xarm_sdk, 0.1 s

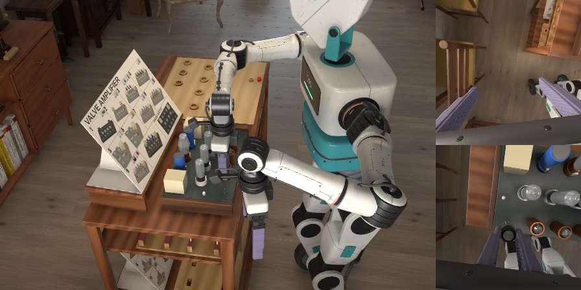R 428 110 147, -1 -1 -100, -30 -95 1, 28. L 400 441 248, 0 0 -100, 0 -100 0, 128. Base. Camera 546 1246 1233, -7 -76 -65, -99 12 -4
right.set_servo_cartesian([428.1, 109.9, 146.8, 179.6, 0.2, -17.3])
right.set_gripper_position(187)
left.set_servo_cartesian([399.6, 441.5, 247.5, 179.9, 0.0, 0.1])
left.set_gripper_position(850)
base.move(0.0, 0.0, 0.0)

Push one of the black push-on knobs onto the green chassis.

right.set_servo_cartesian([430.6, 112.8, 125.5, 180.1, 0.0, -17.2])
right.set_gripper_position(0)
left.set_servo_cartesian([399.7, 440.9, 247.9, 179.9, 0.0, 0.1])
